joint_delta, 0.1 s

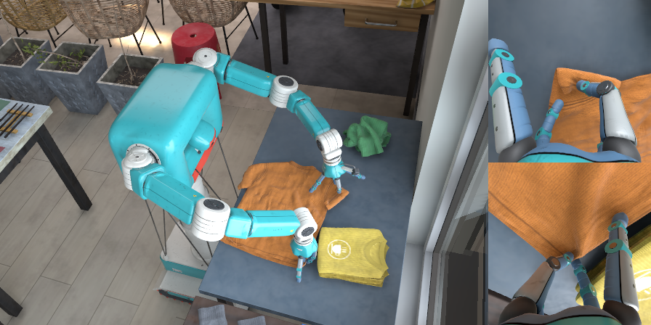R joints 90 45 -107 72 108 -60 39, 555 -259 18, 0 0 -100, 100 0 0, 0, tips 0 -1 124, 80 0 120, 0 11 127, -75 0 122. L joints 78 16 -64 52 -112 78 -15, 602 48 43, 18 -7 -98, 42 -90 14, 32, tips 0 23 123, 96 0 109, 0 -23 123, -95 0 110. Torso joints 412. Base. Camera 765 -1001 1369, -30 60 -74, 94 32 -12

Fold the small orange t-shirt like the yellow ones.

Rt500533469i504500497m500453448r500500500 L508494495476518502399501i500500500m500500500r498500498 B500500500
